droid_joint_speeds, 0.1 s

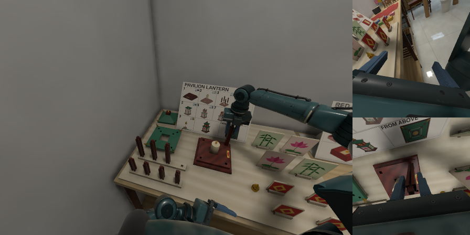R joints 73 63 -80 86 83 -84 54, 487 -402 142, 1 0 -100, -52 -86 0, 29. L joints 13 7 -65 97 73 -59 77, 163 -195 58, -44 -81 -39, -60 58 -55, 110. Torso joints 428. Base. Camera 113 -22 589, 76 -20 -62, -26 -97 0

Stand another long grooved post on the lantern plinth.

[0.05, 0.01, 0.03, 0.02, 0.02, -0.08, 0.00, 0.74, 0.00, 0.00, 0.00, -0.01, 0.00, 0.00, 0.00, 0.00, 0.001, 0.000, 0.000, 0.00]
